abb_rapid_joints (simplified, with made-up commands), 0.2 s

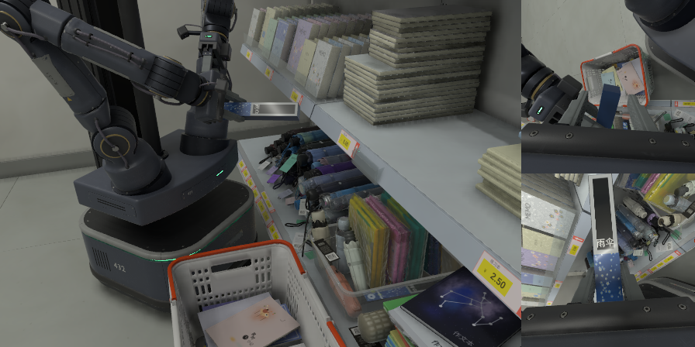R joints -47 -6 -35 128 44 43 154, 342 -43 492, 23 81 -54, 21 -58 -79, 34. L joints -32 -11 18 122 7 47 68, 243 -30 538, 21 -60 -77, -33 70 -64, 57. Torso joints 32. Camera 939 -883 829, -49 75 -45, 85 52 -5
T_ROB_R: MoveAbsJ [-46.7,-5.9,-35.2,127.8,43.7,43.2,153.9], v10, fine, tool0;
T_ROB_R: g_MoveTo 33.7;
T_ROB_L: MoveAbsJ [-32.0,-11.4,18.4,122.1,7.0,47.4,68.4], v10, fine, tool0;
T_ROB_L: g_MoveTo 56.9;
Set_torso [31.7];

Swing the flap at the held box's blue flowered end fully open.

T_ROB_R: MoveAbsJ [-46.6,-5.9,-35.3,127.9,44.2,43.3,153.5], v10, fine, tool0;
T_ROB_R: g_MoveTo 29.6;
T_ROB_L: MoveAbsJ [-32.0,-9.6,19.3,122.0,5.4,46.9,68.9], v50, fine, tool0;
T_ROB_L: g_MoveTo 57.3;
